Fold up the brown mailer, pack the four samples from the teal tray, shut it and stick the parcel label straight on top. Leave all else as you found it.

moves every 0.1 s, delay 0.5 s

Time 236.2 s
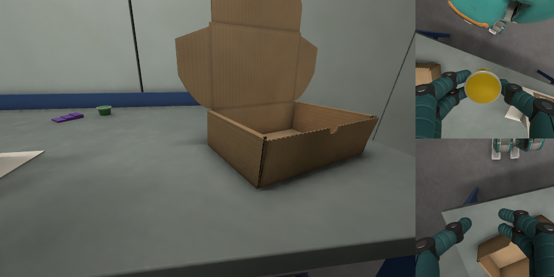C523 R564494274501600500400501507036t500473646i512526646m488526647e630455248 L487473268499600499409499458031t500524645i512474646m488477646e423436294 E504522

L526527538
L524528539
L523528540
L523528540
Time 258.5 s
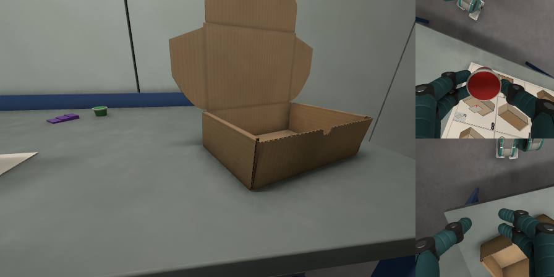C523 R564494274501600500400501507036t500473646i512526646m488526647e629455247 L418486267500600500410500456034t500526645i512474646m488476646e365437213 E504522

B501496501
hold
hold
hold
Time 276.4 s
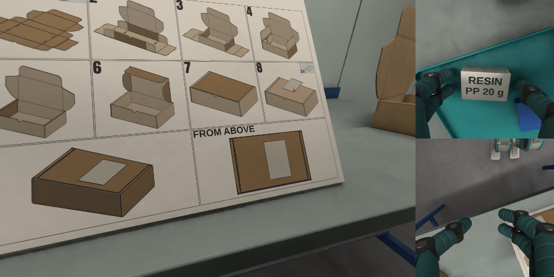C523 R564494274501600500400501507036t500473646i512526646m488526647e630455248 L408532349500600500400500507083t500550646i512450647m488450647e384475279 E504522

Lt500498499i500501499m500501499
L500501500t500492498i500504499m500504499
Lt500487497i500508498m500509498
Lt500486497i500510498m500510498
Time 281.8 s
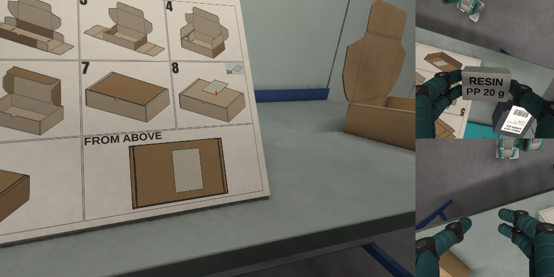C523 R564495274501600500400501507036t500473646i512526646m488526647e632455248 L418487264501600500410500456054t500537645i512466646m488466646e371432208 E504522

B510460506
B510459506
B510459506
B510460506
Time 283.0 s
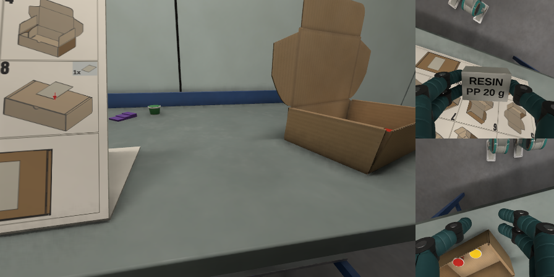C523 R564495274501600500400501507036t500473646i512526646m488526647e632455248 L418487264500600500410500456054t500537645i512466646m488466646e371432208 E504522

B508467505
B508468505
B507470505
B507472505
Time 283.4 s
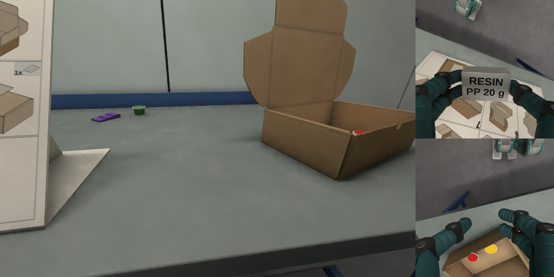C523 R564495274501600500400501507036t500473646i512526646m488526647e632455248 L418487264500600500410500456054t500537645i512466646m488466646e371432208 E504522

B506474504
B506476503
B505479503
B505480503
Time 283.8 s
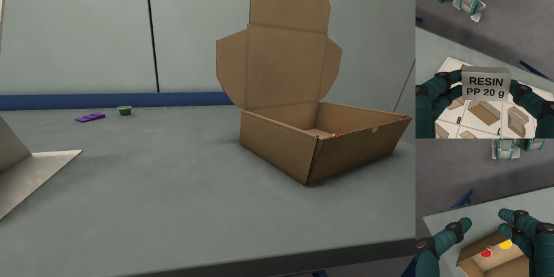C523 R564495274501600500400501507036t500473646i512526646m488526647e631455248 L418487264500600500410500456054t500537645i512466646m488466646e371432208 E504522

L499500500 B505482503
B504485502
B503488502
B502490502
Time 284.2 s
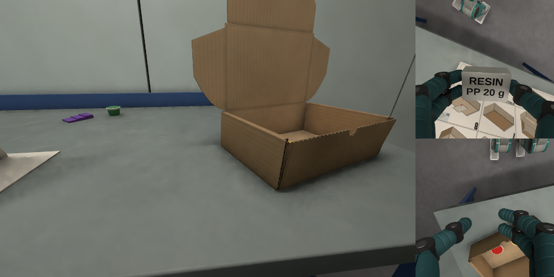C523 R564495274501600500400501507036t500473646i512526646m488526647e631455248 L418487264500600500410500456054t500537645i512466646m488466646e370432208 E504522

B502492501
B501495501
hold
hold
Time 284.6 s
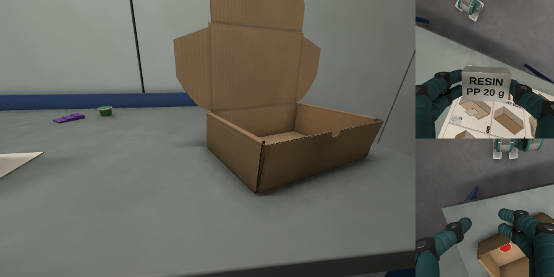C523 R564495274501600500400501507036t500473646i512526646m488526647e630455248 L418487264500600500410500456054t500537645i512466646m488466646e369432208 E504522

L502499500
L522495500
L542492499
L545491499
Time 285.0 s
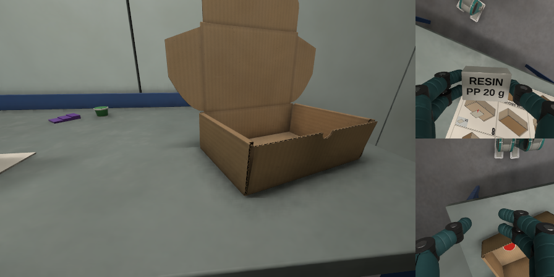C523 R564495274501600500400501507036t500473646i512526646m488526647e630455247 L418487264500600500410500456054t500537645i512466646m488466646e369432208 E504522

L538492500500500499500
L535492500499500498500
L540492499e530518585
L546490498499501500500
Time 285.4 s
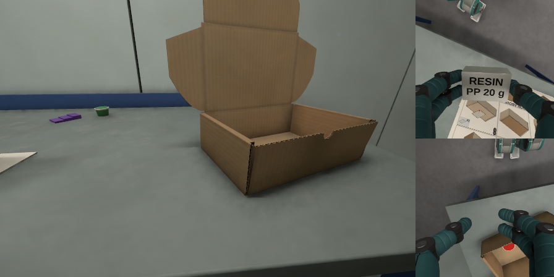C523 R564495274501600500400501507036t500473646i512526646m488526647e630455248 L424485264500600500410500456054t500537645i512466646m488466646e367435221 E504522

L551489498
L553489499
L553489499
L553490499500501499500
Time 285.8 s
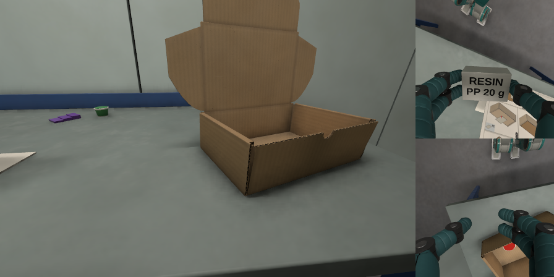C523 R564495274502600500400501507036t500473646i512526646m488526647e630455248 L441482264501600500410501457054t500537645i512466646m488466646e372447258 E504522

L553492503
L554495508e551483516
L551500515e544485509
L548505523500501499500e538495509
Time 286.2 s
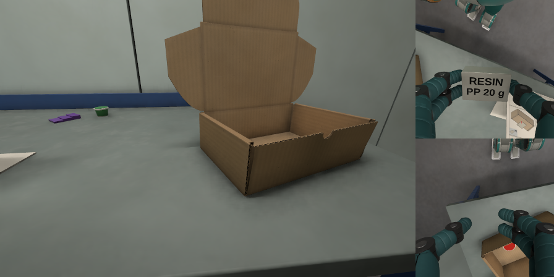C523 R564495274502600500400502507036t500473646i512526646m488526647e630455248 L465476263500600500410500457054t500537645i512466646m488466646e398442285 E504522

L542511530e532508511
L536517537500501499500
L528520541
L522524544501501499500
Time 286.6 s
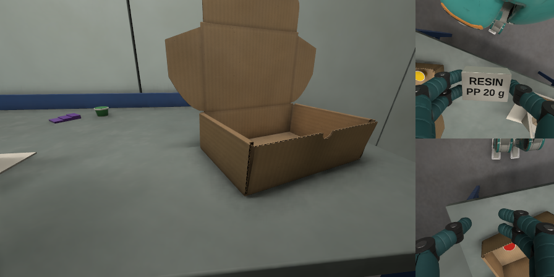C523 R564495274501600500400501507036t500473646i512526646m488526647e630455247 L486474265500600500409500458054t500537645i512466646m488466646e421435292 E504522

L518526545
L517527546
L516528547
L515528547501501499500
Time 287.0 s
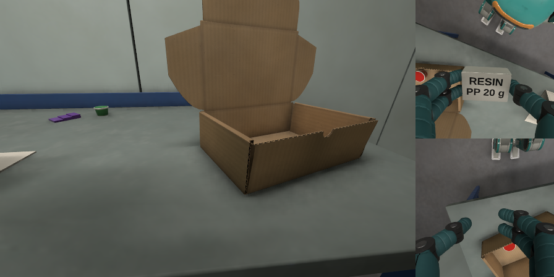C523 R564494274501600500400501507036t500473646i512526646m488526647e630455248 L504480281499600499409499459054t500537645i512466646m488466646e434440297 E504522

L515528546
L515527545e520514502
L514530544500501500500e520514500
L513533541
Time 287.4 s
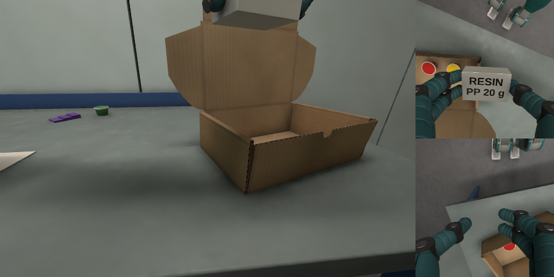C523 R564494274501600500400501507036t500473646i512526646m488526647e630455248 L512490298499600500409499460054t500537645i512466646m488466646e440448300 E504522

L509538529
L504543516
L500545506
L499545502
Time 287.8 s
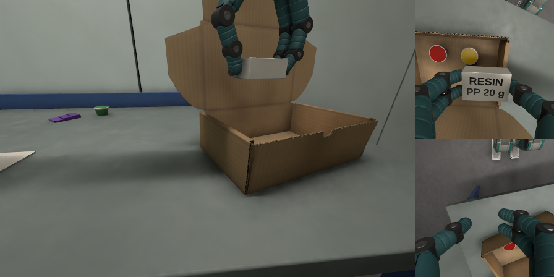C523 R564494274501600500400501507036t500473646i512526646m488526647e630455247 L519501317499600500408499460054t500537645i512466646m488466646e449455300 E504522

L499537500501500499500
L500525500t500487498i500510498m500511498
L500512500t500494499i500505499m500505499
Lt500501500i500499500m500499500
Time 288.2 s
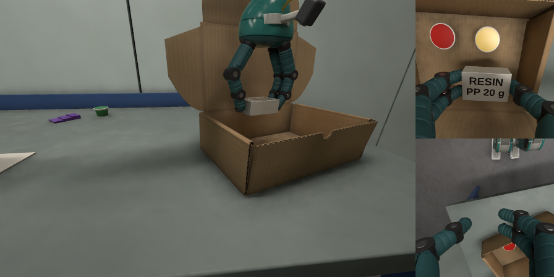C523 R564495274501600500400501507036t500473646i512526646m488526647e630455247 L523521328499600499408499461054t500537645i512466646m488466646e454466300 E504522

Lt500502500i500498500m500498500
L499500500t500502500i500497500m500497500
Lt500503500i500496500m500496500
L500500500t500505500i500494500m500494500
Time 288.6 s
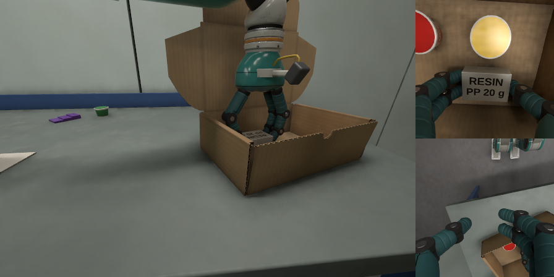C523 R564495274501600500400501507036t500473646i512526646m488526647e630455247 L523532328500600500408500461054t500537645i512466646m488466646e454472300 E504522

Lt500504500
Lt500502500i500496500m500496500
hold
hold
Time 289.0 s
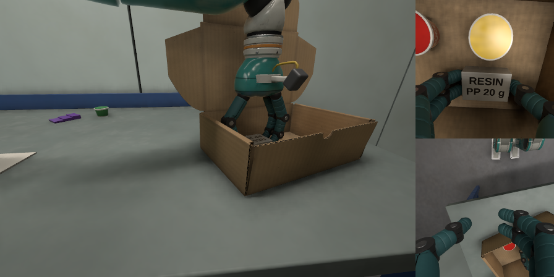C523 R564495274501600500400501507036t500473646i512526646m488526647e630455247 L522533328500600500408500461061t500541645i512463646m488463646e453472300 E504522

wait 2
L500487500
L500467500
L500454500
L499451499
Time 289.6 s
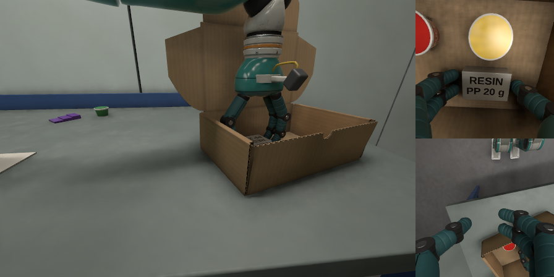C523 R564495274501600500400501507036t500473646i512526646m488526647e630455247 L522533328500600500408500461070t500544645i512457646m488457646e453472300 E504522

L496453490
L491458476
L486464465e479480500
L484469458e477481499
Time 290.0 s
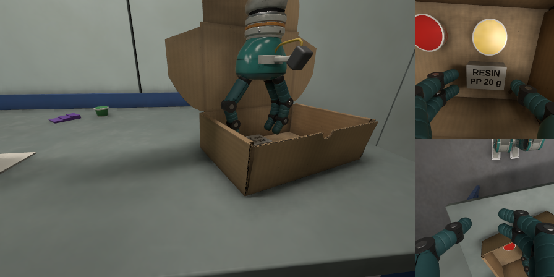C523 R564495274501600500400501507036t500473646i512526646m488526647e630455247 L522521328500600501408500461070t500544645i512457646m488457646e453466301 E504522

L484472456499499500500
L484474455e481484498
L483474455e482472494
L483473455e484469492
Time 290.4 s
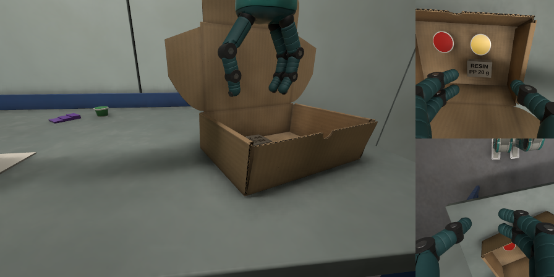C523 R564495274501600500400501507036t500473646i512526646m488526647e630455247 L519502319500600501408501461070t500544645i512457646m488457646e447457301 E504522

L483472455499499500500
L482475454
L478476456
L473478458499499501500
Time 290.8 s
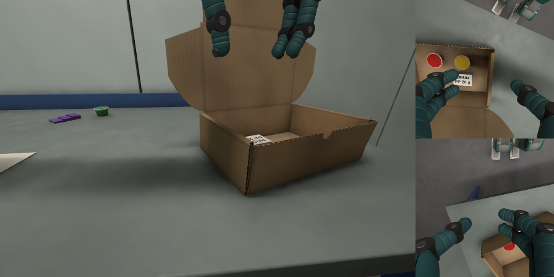C523 R564495274501600500400501507036t500473646i512526646m488526647e630455247 L512491299500600501408501460070t500544645i512457646m488457646e438448299 E504522

L465482463
L458487468
L453493476
L449499484499499500500
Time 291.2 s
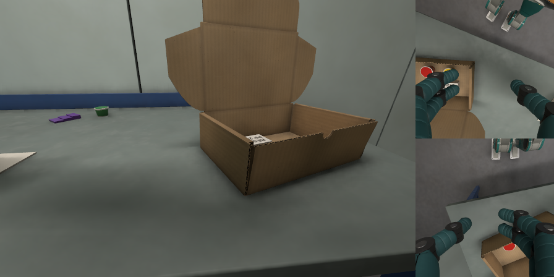C523 R564495274501600500400501507036t500473646i512526646m488526647e630455247 L503480280501600501409501460070t500544645i512457646m488457646e432438296 E504522

L447504491e443507477
L446508497
L445510500
L446511502499499501500
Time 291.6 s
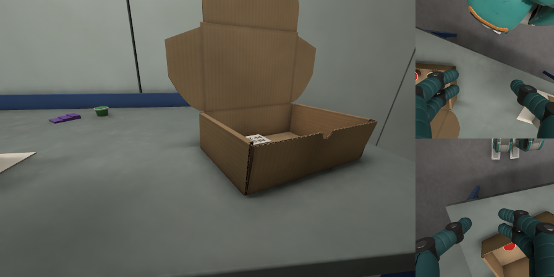C523 R564495274501600500400501507036t500473646i512526646m488526647e630455247 L486474266500600501409501459070t500544645i512457646m488457646e418434291 E504522

L446512502
L446512502
L447511502501500501500
L449511503
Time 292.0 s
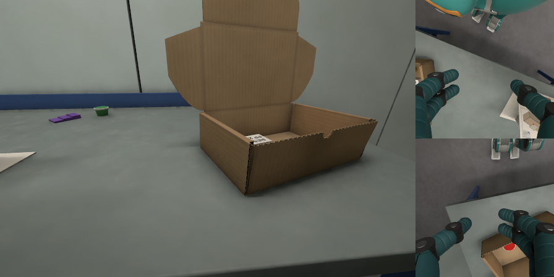C523 R564494274501600500400501507036t500473646i512526646m488526647e630455247 L463477264501600501409501458070t500544645i512457646m488457646e392439279 E504522

L450510503e489479406
L448510502500499501500e503478413
L457508501e508485437
L477505501e506493471
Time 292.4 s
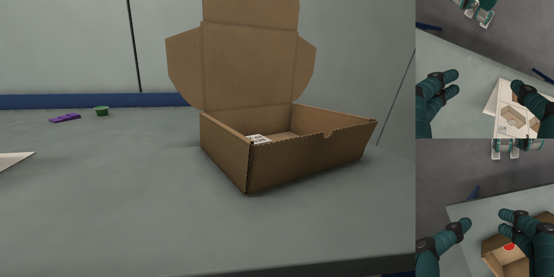C523 R564494274501600500400501507036t500473646i512526646m488526647e630455247 L439482265501600500410501457070t500544645i512457646m488457646e369443248 E504522

L494501501
hold
hold
L500500500500500501500
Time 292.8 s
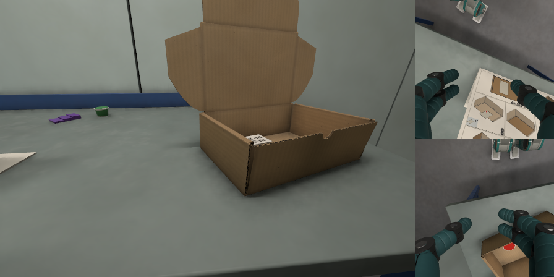C523 R564495274501600500400501507036t500473646i512526646m488526647e630455247 L419486266501600500410501456070t500544645i512457646m488457646e367435213 E504522

B499502499
B498504499
B498507498
B497510497
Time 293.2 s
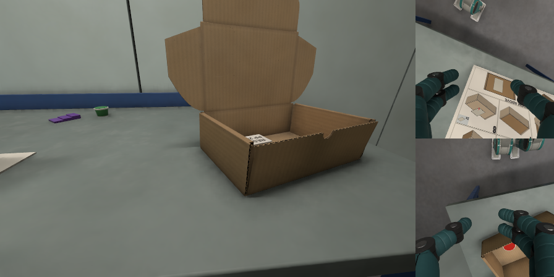C523 R564495274501600500400501507036t500473646i512526646m488526647e630455247 L417487266501600500410501456070t500544645i512457646m488457646e368434211 E504522

B496512496
B495515495
B494517494
B493519493
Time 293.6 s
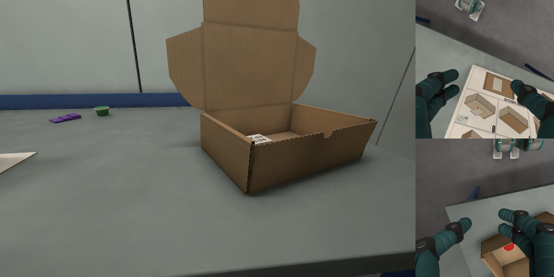C523 R564495274501600500400501507036t500473646i512526646m488526647e630455247 L417487266500600500410500456070t500544645i512457646m488457646e367435211 E504522

B492522493
B492524492
B492526492
B491527491
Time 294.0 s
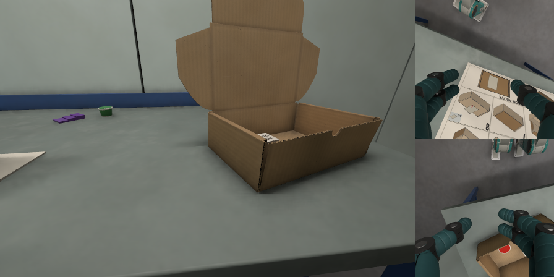C523 R564495274501600500400501507036t500473646i512526646m488526647e630455247 L417487266500600500410500456070t500544645i512457646m488457646e367434211 E504522

B490529490
B489531489
B489533489
B488534489
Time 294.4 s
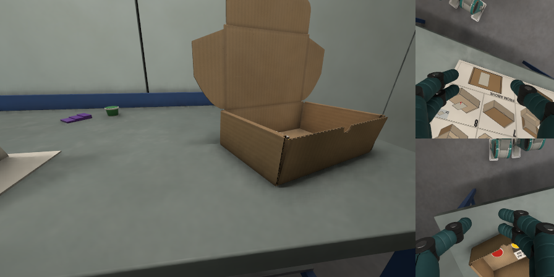C523 R564495274501600500400501507036t500473646i512526646m488526647e630455247 L417487266500600500410500456070t500544645i512457646m488457646e368435211 E504522

B488536489
B488537488
B488537488
B487538487
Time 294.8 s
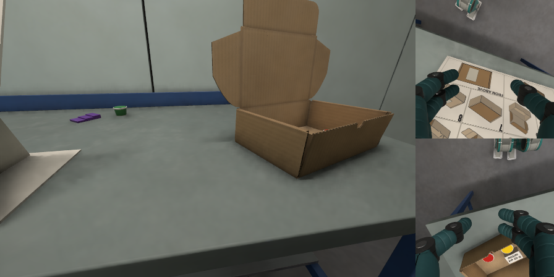C523 R564495274501600500400501507036t500473646i512526646m488526647e630455248 L417487266500600500410500456070t500544645i512457646m488457646e368435211 E504522

B487539487
B486539487
B486540487
B486541486
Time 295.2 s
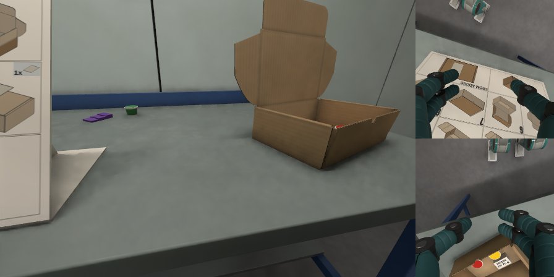C523 R564495274501600500400501507036t500473646i512526646m488526647e632455249 L417487266500600500410500456070t500544645i512457646m488457646e370435211 E504522

B487540487
B487540487
B487540487
B487539487
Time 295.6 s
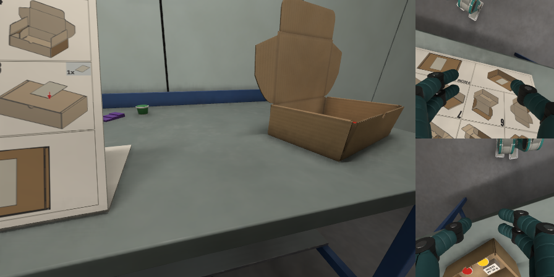C523 R564495274501600500400501507036t500473646i512526646m488526647e630455247 L417487266500600500410500456070t500544645i512457646m488457646e367435211 E504522

B487538487
B487538487
B487537488
B488536488
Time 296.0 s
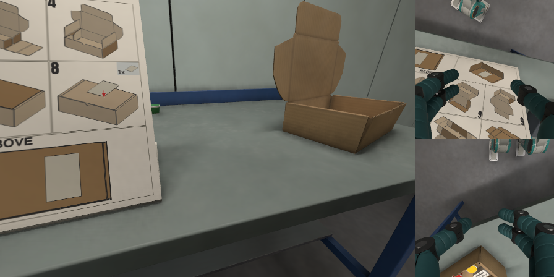C523 R564495274501600500400501507036t500473646i512526646m488526647e630455247 L417487266500600500410500456070t500544645i512457646m488457646e367434211 E504522

B488535488
B489534489
B489532490
B489531490
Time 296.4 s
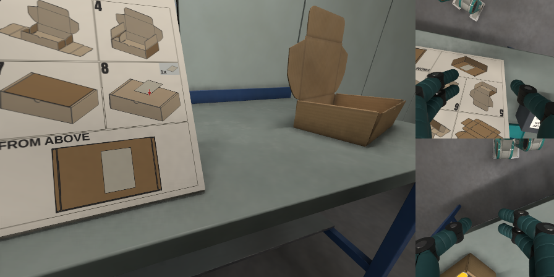C523 R564495274501600500400501507036t500473646i512526646m488526647e630455247 L417487266500600500410500456070t500544645i512457646m488457646e368435211 E504522

B490529490
B491527491
B492525492
B492523492
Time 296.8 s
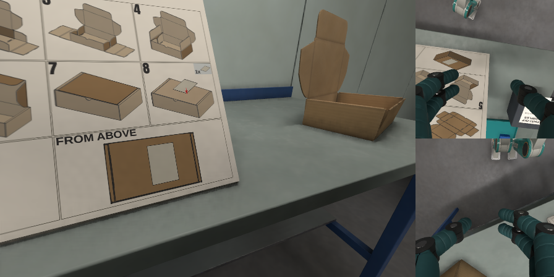C523 R564495274501600500400501507036t500473646i512526646m488526647e632455248 L417487266500600500410500456070t500544645i512457646m488457646e369434211 E504522

B493521493
B494518494
B494516495
B495514495
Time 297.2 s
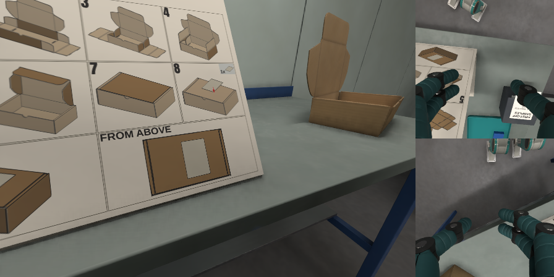C523 R564495274501600500400501507036t500473646i512526646m488526647e630455247 L417487266500600500410500456070t500544645i512457646m488457646e368435211 E504522

B496512496
B497509497
B498506498
B499503499
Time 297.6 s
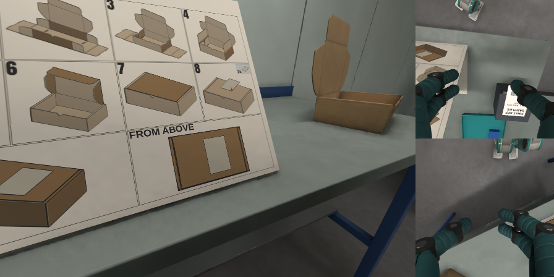C523 R564495274501600500400501507036t500473646i512526646m488526647e630455247 L417487266500600500410500456070t500544645i512457646m488457646e368435211 E504522

hold
hold
hold
hold
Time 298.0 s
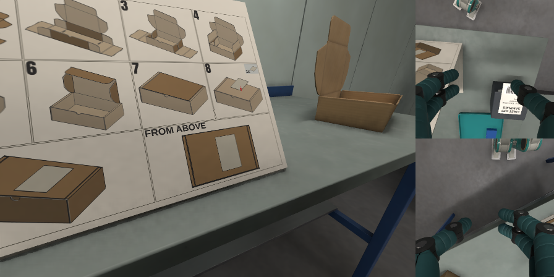C523 R564495274501600500400501507036t500473646i512526646m488526647e630455247 L417487266500600500410500456070t500544645i512457646m488457646e368435211 E504522

L485505515t500502500i500498500m500498500
L470510530
L464513537
L464514538t500503500i500497500m500497500
L465514537
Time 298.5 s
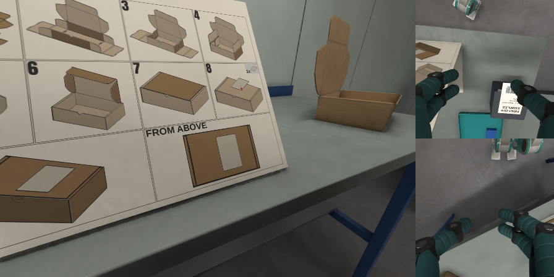C523 R564495274501600500400501507036t500473646i512526646m488526647e630455247 L417487266500600500410500456070t500544645i512457646m488457646e368435211 E504522

L467514537
L468515538501501501500
L470516540
L472517541
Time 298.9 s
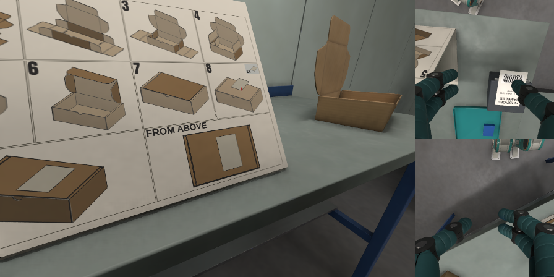C523 R564495274501600500400501507036t500473646i512526646m488526647e630455247 L405491278501600499410500456073t500546645i512455646m488455646e367435216 E504522

L474518542
L476519542
L478520543
L479520543
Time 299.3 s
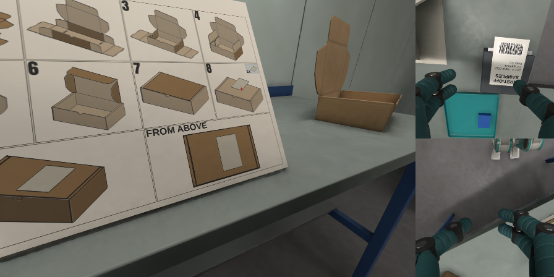C523 R564495274501600500400501507036t500473646i512526646m488526647e630455247 L391497295500600500410500457077t500548645i512453646m488453646e365439227 E504522

L479520543500501500500
L480520543e512521539
L480521543
L480520543
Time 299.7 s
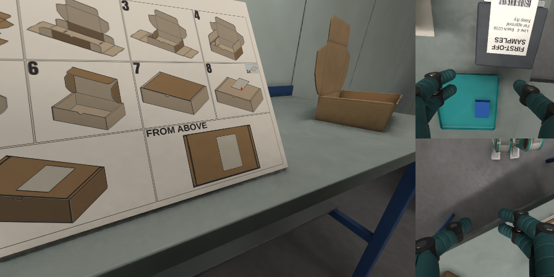C523 R564495274501600500400501507036t500473646i512526646m488526647e630455247 L380504313500600500410500457078t500548645i512453646m488453646e365448242 E504522

L482520540
L489512525
L497504509
hold
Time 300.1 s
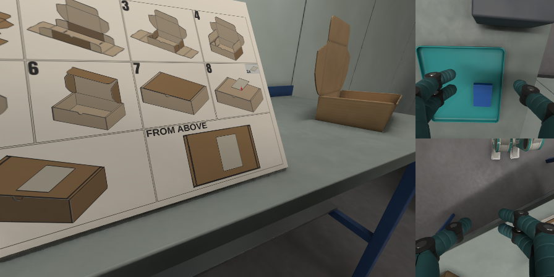C523 R564495274501600501400501507036t500473646i512526646m488526647e630455247 L371513331501600499409500458078t500548645i512453646m488453646e371458260 E504522

hold
L502507502t500495500i500505500m500505500
L504514503500498500500t500494500m500506500
L503517502i500505500
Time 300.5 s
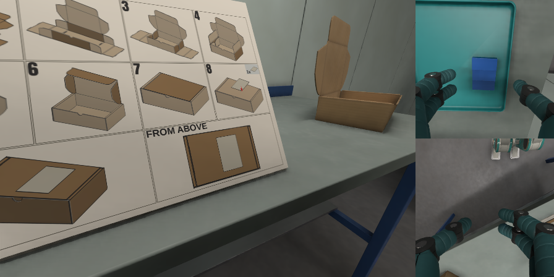C523 R564495274501600500400501507036t500473646i512526646m488526647e630455247 L365519344501600499409500458078t500548645i512453646m488453646e378464271 E504522

L501517501t500500501i500501500m500501500
L500517500t500496500i500504500m500503500
L500517499t500497500i500503500
L500516500t500496499i500504500m500504500
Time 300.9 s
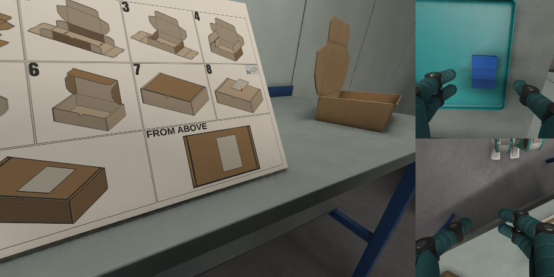C523 R564495274501600500400501507036t500473646i512526646m488526647e630455247 L366521345500600500409500458073t500546645i512455646m488456646e378466272 E504522

L500515500t500499500i500501500m500501500
L500513500
L500509500
L500506499
